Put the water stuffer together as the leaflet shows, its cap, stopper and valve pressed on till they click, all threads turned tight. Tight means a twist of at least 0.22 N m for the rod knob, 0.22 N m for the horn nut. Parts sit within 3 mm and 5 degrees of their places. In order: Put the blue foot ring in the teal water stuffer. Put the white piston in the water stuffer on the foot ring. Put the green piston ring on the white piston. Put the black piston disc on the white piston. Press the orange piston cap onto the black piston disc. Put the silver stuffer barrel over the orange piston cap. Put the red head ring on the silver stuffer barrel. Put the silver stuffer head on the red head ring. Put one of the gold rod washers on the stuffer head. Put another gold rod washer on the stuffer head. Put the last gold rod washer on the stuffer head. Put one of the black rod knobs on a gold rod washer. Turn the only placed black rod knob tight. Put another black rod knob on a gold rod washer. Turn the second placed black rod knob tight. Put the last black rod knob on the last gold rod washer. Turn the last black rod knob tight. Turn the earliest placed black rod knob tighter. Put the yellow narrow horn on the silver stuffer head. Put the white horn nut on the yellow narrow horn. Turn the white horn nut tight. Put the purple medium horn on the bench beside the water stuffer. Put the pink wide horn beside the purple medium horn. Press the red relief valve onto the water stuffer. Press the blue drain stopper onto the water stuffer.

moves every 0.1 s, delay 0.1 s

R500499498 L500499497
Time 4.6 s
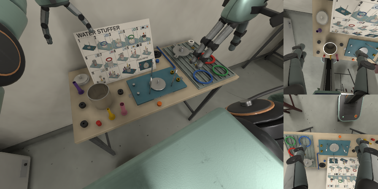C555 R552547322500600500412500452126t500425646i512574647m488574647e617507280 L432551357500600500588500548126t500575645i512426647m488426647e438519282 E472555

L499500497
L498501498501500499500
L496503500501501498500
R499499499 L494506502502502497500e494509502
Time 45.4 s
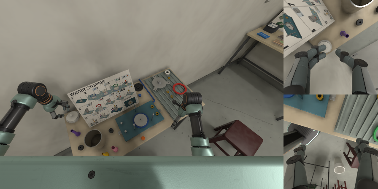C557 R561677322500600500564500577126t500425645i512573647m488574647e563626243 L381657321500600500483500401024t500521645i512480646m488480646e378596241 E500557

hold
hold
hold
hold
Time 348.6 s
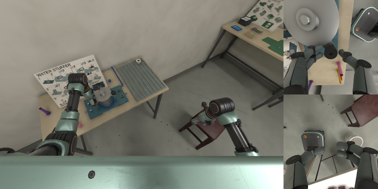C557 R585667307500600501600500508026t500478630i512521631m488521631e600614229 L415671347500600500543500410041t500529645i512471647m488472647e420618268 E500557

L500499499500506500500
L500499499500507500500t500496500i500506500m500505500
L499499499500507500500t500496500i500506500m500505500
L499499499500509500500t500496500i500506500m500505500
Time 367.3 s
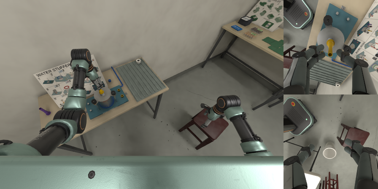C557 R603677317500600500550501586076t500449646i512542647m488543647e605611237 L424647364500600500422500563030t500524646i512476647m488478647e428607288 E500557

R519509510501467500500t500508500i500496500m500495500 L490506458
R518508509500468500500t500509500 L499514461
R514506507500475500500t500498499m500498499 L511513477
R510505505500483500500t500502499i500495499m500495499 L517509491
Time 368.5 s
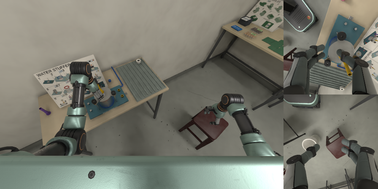C557 R614682323500600499491501600057t500462645i512536647m488536646e605611245 L427652347500600500422500563030t500524646i512477647m488478647e428618271 E500557

L500499500
hold
hold
L499500499
hold
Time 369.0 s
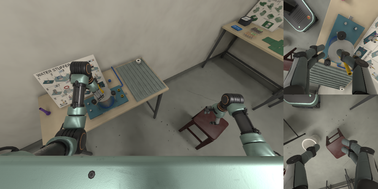C557 R614682323500600499491501600057t500462645i512536647m488536646e605611245 L427652347500600500422500563030t500524646i512477647m488477647e428618271 E500557

hold
B501499502
B505496509
B509491519
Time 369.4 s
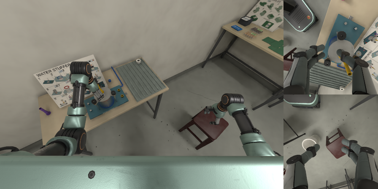C557 R614682323500600499491501600057t500462645i512536647m488536646e605611245 L427652347500600500422500563030t500524646i512477647m488478647e428618271 E500557

B514487528
B519483537
B523479545
B527476552
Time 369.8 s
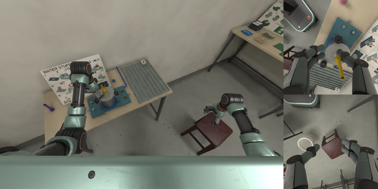C557 R614682324500600500492500600057t500462645i512536647m488536646e605611246 L427652348500600500422500563030t500524646i512477647m488478647e428618273 E500557

B530473559
B534471566
B536469570
B538468574
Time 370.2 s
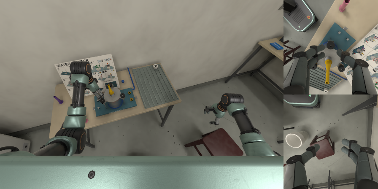C557 R613682323500600500492500600057t500462645i512536647m488536646e605611246 L427652348500600500422500563030t500524646i512477647m488478647e428618272 E500557

B540466579
B542465581
B542465581
B542465581
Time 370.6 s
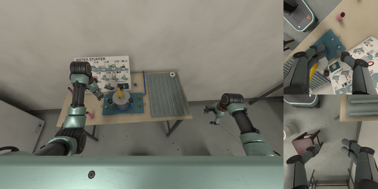C557 R613682323500600499492501600057t500462645i512536647m488536646e605611245 L427652348500600500422500563030t500524646i512477647m488478647e428618272 E500557

B541466579
B540466577
B539467575
B535470568
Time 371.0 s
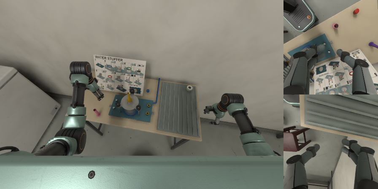C557 R613682323500600499491501600057t500462645i512536647m488536646e606611250 L427652347500600500422500563030t500524646i512477647m488478647e428618271 E500557

B533472564
B529474558
R498497498501500500500 B526477553
R499498498 B522480545
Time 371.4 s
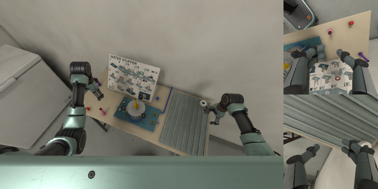C557 R613682323500600499492501600057t500462645i512536647m488536646e604611244 L427652347500600500422500563030t500524646i512477647m488478647e427618271 E500557

B518484535
B514487527
B508492517
B503497508
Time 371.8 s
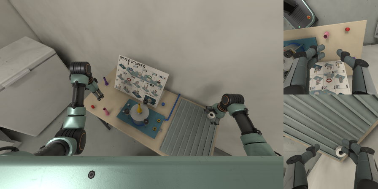C557 R613682322500600500492500600057t500462645i512536647m488536646e605611244 L427652347500600500422500563030t500524646i512477647m488478647e427618270 E500557

hold
hold
hold
hold
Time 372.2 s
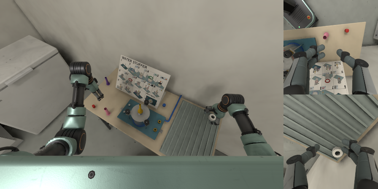C557 R614682323500600500492500600057t500462645i512536647m488536646e606611244 L427652347500600500422500563030t500524646i512477647m488478647e428618271 E500557

hold
hold
hold
hold
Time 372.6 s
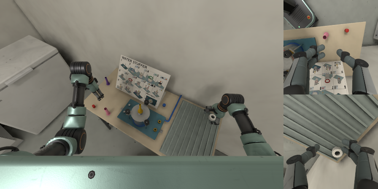C557 R614682323500600500492500600057t500462645i512536647m488536646e605611244 L427652347500600500422500563030t500524646i512477647m488478647e428618271 E500557

hold
R513502505
R528507513
R538510518
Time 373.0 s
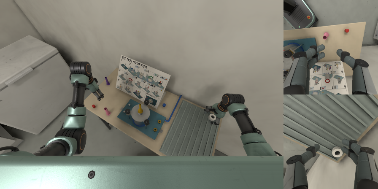C557 R616683324500600500492500600057t500462645i512536647m488536646e606611246 L427652347500600500422500563030t500524646i512477647m488478647e428618272 E500557

R541511519
R530513513500501499500
R515514506
R505511501
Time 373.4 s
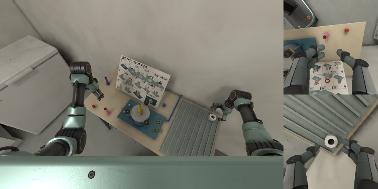C557 R631688331499600499492501600057t500462645i512536647m488536646e605608259 L427652347500600500422500563030t500524646i512477647m488478647e428618271 E500557

R501505499
R499502498
hold
hold
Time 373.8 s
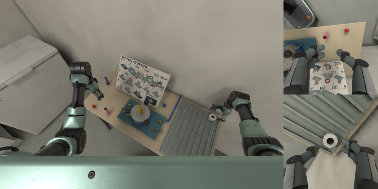C557 R633692332500600500492500600057t500462645i512536647m488536646e604608262 L427652347500600500422500563030t500524646i512477647m488478647e428618271 E500557

hold
hold
hold
R499498499
R499497499
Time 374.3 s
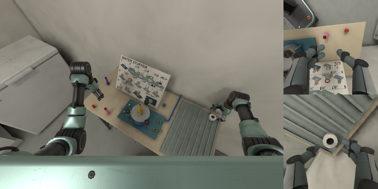C557 R633692332500600500492500600057t500462645i512536647m488536646e603608262 L427652347500600500422500563030t500524646i512477647m488478647e428618271 E500557

hold
R499499499
R499499499
hold
R499504498
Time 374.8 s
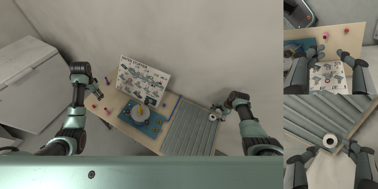C557 R632692332500600500492500600057t500462645i512536647m488536646e603608262 L427652347500600500422500563030t500524646i512477647m488478647e428618271 E500557

R500513496
R500518496
R500518498501500500500
R499513499
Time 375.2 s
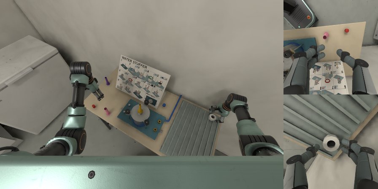C557 R633698331500600500492500600057t500462645i512536647m488536646e602608264 L427652347500600500422500563030t500524646i512477647m488478647e428618271 E500557

R499507499
R499503499
R499500499500500500500
hold
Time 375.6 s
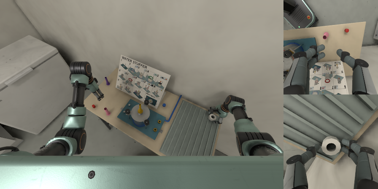C557 R632701331500600500493500600057t500462645i512536647m488536646e600608266 L427652347500600500422500563030t500524646i512477647m488478647e428618271 E500557

R500498499
hold
Rt500505500i500495500m500495500
hold
Rt500505500i500495500m500495500
Rt500504500i500495500m500495500
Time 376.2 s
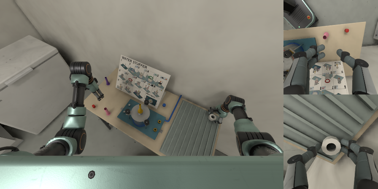C557 R633701331500600500492500600050t500466645i512533647m488533647e600608267 L427652347500600500422500563030t500524646i512477647m488478647e428618271 E500557

Rt500505500i500495500m500495500
Rt500501500i500495500m500495500
Rt500503499i500497499m500498499
Rt500510498i500493498m500494499
Rt500516496i500489497m500490498
Rt500517495i500488497m500488497
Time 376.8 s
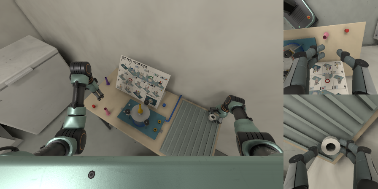C557 R633701331500600500492500600043t500469645i512529647m488529646e600608267 L427652347500600500422500563030t500524646i512477647m488478647e428618271 E500557

Rt500517495i500486497m500487497
hold
R497490498500497500500
R492476496500493500500
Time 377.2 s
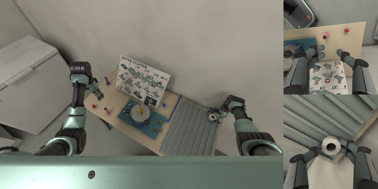C557 R633701331500600500492500600041t500470645i512529647m488528646e600608267 L427652347500600500422500563030t500524646i512477647m488478647e428618271 E500557

R486463492500488500500
R480457489500483500500
R476453488500479500500
R475453488500478500500
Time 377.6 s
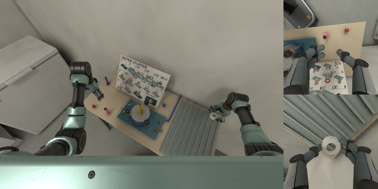C557 R626685328500600500471500596041t500470645i512529647m488528646e607608251 L427652347500600500422500563030t500524646i512477647m488478647e428618271 E500557

R474452488499477501500
R474452488499477501500
R475451488500477501500
R476453488500477501500
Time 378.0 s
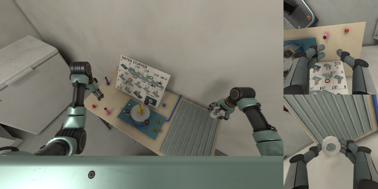C557 R616667324500600500444500583041t500470645i512529647m488528646e614604244 L427652347500600500422500563030t500524646i512477647m488478647e428618271 E500557

R476452488499477500500
R475452488499478500500
R477457489500480501500
R482466491500484501500
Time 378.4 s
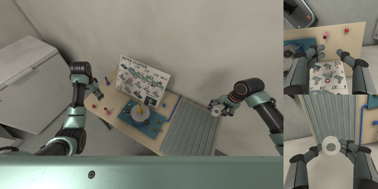C557 R605647319500600500419500559041t500470645i512529647m488528646e622594241 L427652347500600500422500563030t500524646i512477647m488478647e428618271 E500557

R488475493500488500500
R493485496500493500500
R497493498
R499497499
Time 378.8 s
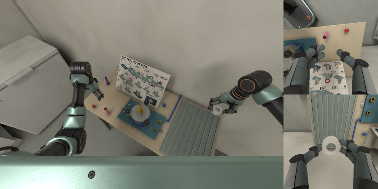C557 R600636316500600500410500543041t500470645i512529647m488528646e627587242 L427652347500600500422500563030t500524646i512477647m488478647e428618271 E500557

hold
hold
hold
B501504500
B502512500
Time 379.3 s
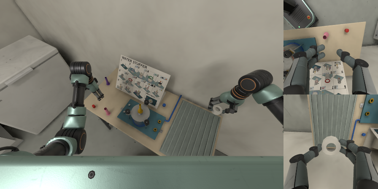C557 R600635316500600500410500543041t500470645i512529647m488528646e627587242 L427652347500600500422500563030t500524646i512477647m488478647e428618271 E500557

B503522500
B504531500
B505539500
B507547499
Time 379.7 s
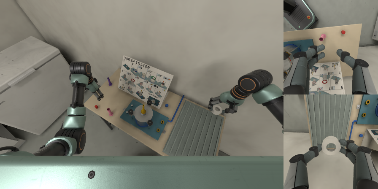C557 R599636316500600500410500543041t500470645i512529647m488528646e625587242 L426652347499600500422500563030t500524646i512477647m488477647e425618271 E500557

B508554499
B509559499
B509563500
B509565500
